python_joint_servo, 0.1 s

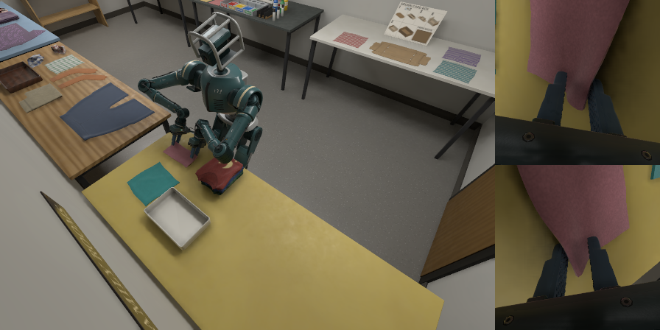R joints 75 48 -114 141 23 -85 15, 347 -164 24, 55 -2 -83, 83 -1 55, 24. L joints 73 15 -107 126 34 -97 25, 343 12 25, 54 -1 -84, -84 -1 -54, 24. Torso joints 366. Base. Camera 841 890 1125, -47 -41 -78, -64 76 -2
right.servo_j([1.308, 0.845, -1.986, 2.459, 0.397, -1.487, 0.258])
right.gripper.move(0.024)
left.servo_j([1.268, 0.261, -1.871, 2.195, 0.587, -1.689, 0.440])
left.gripper.move(0.024)
torso.move(0.366)
base.move(0.000, 0.000, 0.000)

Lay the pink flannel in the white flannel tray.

right.servo_j([1.335, 0.858, -1.957, 2.479, 0.488, -1.480, 0.238])
left.servo_j([1.275, 0.267, -1.832, 2.211, 0.646, -1.694, 0.427])
